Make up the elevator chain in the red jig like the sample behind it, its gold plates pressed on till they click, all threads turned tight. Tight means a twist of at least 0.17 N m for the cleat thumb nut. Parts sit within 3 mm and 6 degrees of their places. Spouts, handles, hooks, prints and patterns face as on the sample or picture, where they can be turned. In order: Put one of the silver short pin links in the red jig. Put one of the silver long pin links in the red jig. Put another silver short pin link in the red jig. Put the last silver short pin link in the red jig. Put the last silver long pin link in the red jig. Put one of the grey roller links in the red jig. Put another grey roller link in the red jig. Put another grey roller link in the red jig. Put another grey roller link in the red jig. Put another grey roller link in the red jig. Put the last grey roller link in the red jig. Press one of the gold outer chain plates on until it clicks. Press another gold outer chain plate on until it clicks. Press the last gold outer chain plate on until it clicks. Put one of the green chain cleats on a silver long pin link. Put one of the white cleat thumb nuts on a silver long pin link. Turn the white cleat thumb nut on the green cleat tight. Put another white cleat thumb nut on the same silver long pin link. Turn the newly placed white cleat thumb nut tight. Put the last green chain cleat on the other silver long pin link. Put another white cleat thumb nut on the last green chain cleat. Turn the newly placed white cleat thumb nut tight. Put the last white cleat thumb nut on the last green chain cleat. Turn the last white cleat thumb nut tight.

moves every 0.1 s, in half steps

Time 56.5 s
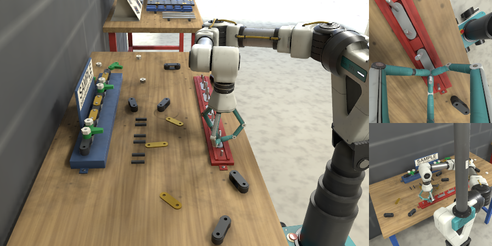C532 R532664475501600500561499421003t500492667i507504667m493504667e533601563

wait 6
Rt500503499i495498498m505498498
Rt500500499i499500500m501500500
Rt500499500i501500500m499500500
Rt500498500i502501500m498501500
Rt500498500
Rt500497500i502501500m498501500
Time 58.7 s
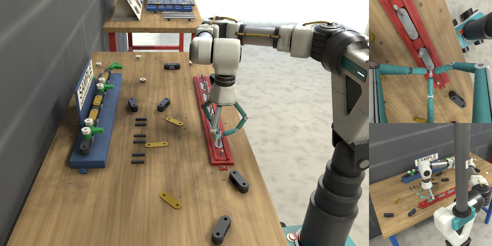C532 R532657475500600500561500421019t500484667i514508668m486508668e533598563

R502478498
hold
hold
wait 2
Rt500497504i503501504m497502504
Rt500480519i516509519m484509519
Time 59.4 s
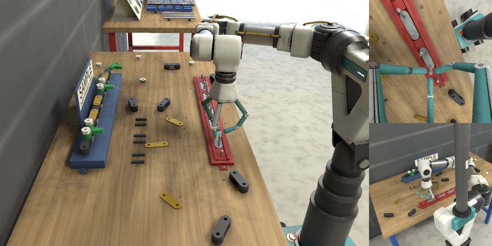C532 R532655475500600500561500421020t500484667i514508668m486508668e532597562

Rt500451531i541524531m459524531
Rt500435525i551530526m448530526
Rt500447510i543525511m457525511
Ri528516500m472516500
Rt500490499
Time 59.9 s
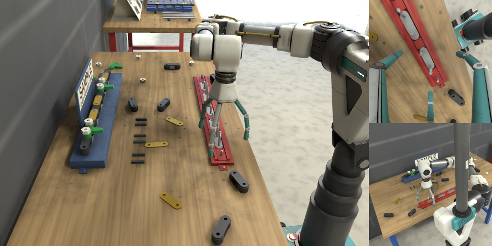C532 R532655475500600500561500421168t500407700i577545701m423545700e532597562

hold
hold
R502496480t500507500i495497500m505497500
R500494458t500512500i490494500m510494500
R495492423t500512500i490494500m510494500
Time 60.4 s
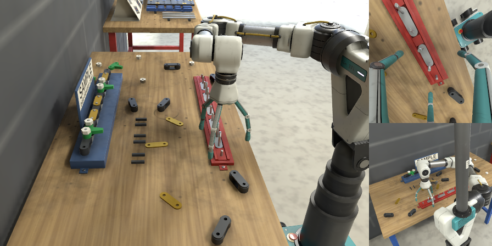C532 R532655471500600500561500421160t500414700i575543700m425543700e531597559

R492490397t500511500i490494500m510494500
R490488374500502500500t500512500i490494500m510494500e467486382
R491486363t500511500i490494500m510494500
R490484356500504502500t500511500i490494500m510494500
R490484354500504502500t500511500i490494500m510494500
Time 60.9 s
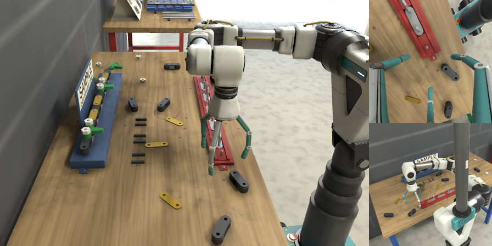C532 R530653448501600501560500420127t500430700i560535700m440535700e525594534

R490484354t500511500i490494500m510494500
R490484356498504502500t500511500i490494500m510494500
R490484356t500512500i490494500m510494500
R490486356498504502500t500512500i490494500m510494500
R490486354t500512500i490494500m510494500
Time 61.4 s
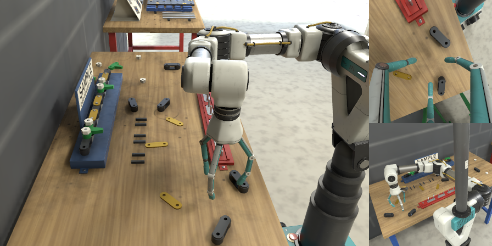C532 R526650415501600501557500418085t500452700i543524700m457524700e526590505

R490488356t500512500i490494500m510494500
R489494358500502502500t500512500i489494500m511494500
R490504368498504502500t500512500i489494500m511494500
R494518397t500512500i489494500m511494500
R495528431t500503499i496498499m504498499
